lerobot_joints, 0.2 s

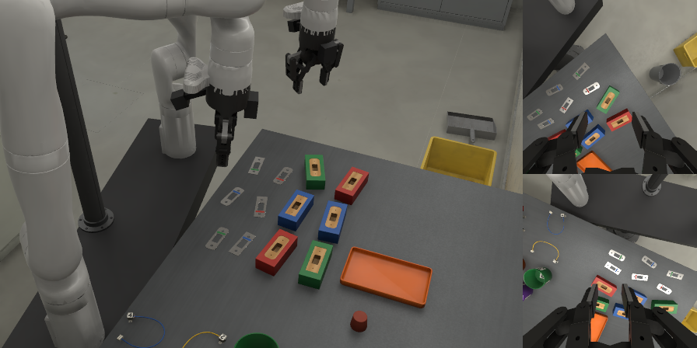R joints 40 6 4 87 -3 92 -24, 320 -122 269, -10 -2 -99, -21 98 0, 35. L joints 43 17 29 79 -4 90 34, 443 192 247, -5 8 -100, 74 67 2, 62. Camera 553 -933 905, -15 76 -64, 98 20 1
{"right_j1.pos": 39.8, "right_j2.pos": 6.4, "right_j3.pos": 4.2, "right_j4.pos": 86.7, "right_j5.pos": -2.8, "right_j6.pos": 92.3, "right_j7.pos": -23.6, "right_grip.pos": 41, "left_j1.pos": 42.8, "left_j2.pos": 16.7, "left_j3.pos": 29.1, "left_j4.pos": 79.3, "left_j5.pos": -4.2, "left_j6.pos": 89.9, "left_j7.pos": 33.7, "left_grip.pos": 73}

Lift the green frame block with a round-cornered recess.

{"right_j1.pos": 39.7, "right_j2.pos": 6.4, "right_j3.pos": 5.2, "right_j4.pos": 88.8, "right_j5.pos": -4.5, "right_j6.pos": 90.5, "right_j7.pos": -34.9, "right_grip.pos": 41, "left_j1.pos": 42.6, "left_j2.pos": 18.9, "left_j3.pos": 31.2, "left_j4.pos": 78.4, "left_j5.pos": -6.4, "left_j6.pos": 91.3, "left_j7.pos": 21.4, "left_grip.pos": 73}
